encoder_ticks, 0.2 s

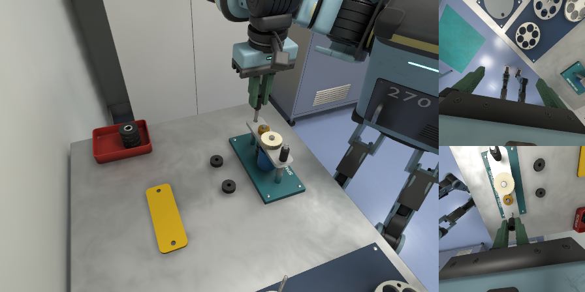R joints 144 64 -92 122 -71 101 0, 406 -296 143, 0 0 -100, 86 -50 0, 15. L joints 151 30 -96 95 -62 98 -115, 483 130 216, 0 0 -100, 0 -100 0, 110. Torso joints 364. Base. Camera 837 -53 491, -55 -44 -71, -63 77 1
3688,2781,999,3439,1241,3195,2042,15,3770,2392,958,3129,1339,3159,743,110,364,0,0,2048

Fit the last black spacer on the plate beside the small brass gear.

3679,2784,996,3444,1233,3188,2043,0,3770,2392,958,3129,1339,3159,743,110,364,0,0,2048
